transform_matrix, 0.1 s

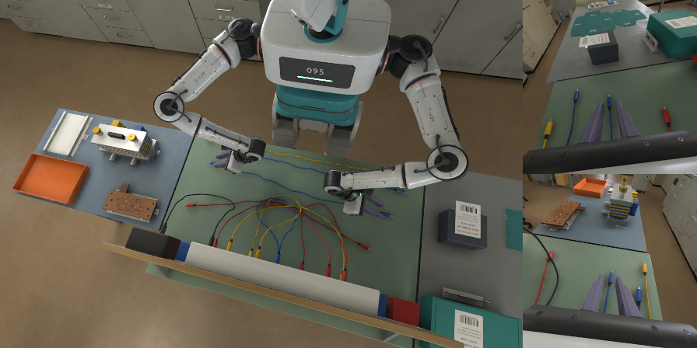R 324 -336 54, 1 -71 -71, -100 -2 0, 28. L 382 299 54, 1 71 -71, 100 -1 0, 28. Base. Camera 697 63 1096, -32 -19 -93, -25 96 -11
right matrix: 0.017 -1.000 0.014 0.324 -0.706 -0.022 -0.708 -0.336 0.708 0.002 -0.706 0.054; gripper: 0.028
left matrix: 0.014 1.000 0.007 0.382 0.706 -0.015 0.708 0.299 0.708 -0.005 -0.706 0.054; gripper: 0.028
base: 0.000 0.000 0.000

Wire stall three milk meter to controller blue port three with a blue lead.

right matrix: 0.004 -1.000 0.001 0.320 -0.705 -0.004 -0.709 -0.337 0.709 0.002 -0.705 0.051
left matrix: 0.003 1.000 -0.002 0.381 0.707 0.000 0.707 0.300 0.707 -0.004 -0.707 0.051
